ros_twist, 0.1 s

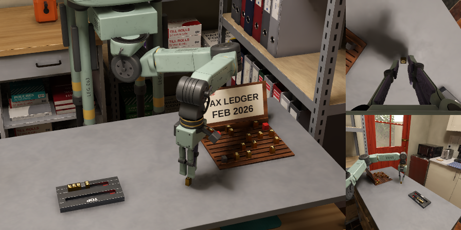R 753 17 62, 0 -1 -100, 64 -77 0, 22. Base. Camera 1943 -467 998, -81 29 -51, 34 94 0

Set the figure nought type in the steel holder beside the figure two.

twist: {linear: {x: 0.001, y: -0.002, z: -0.004}, angular: {x: 0.00, y: 0.00, z: 0.00}}
gripper: {position: 0.022}
cmd_vel: {linear: {x: 0.000, y: 0.000}, angular: {z: 0.00}}
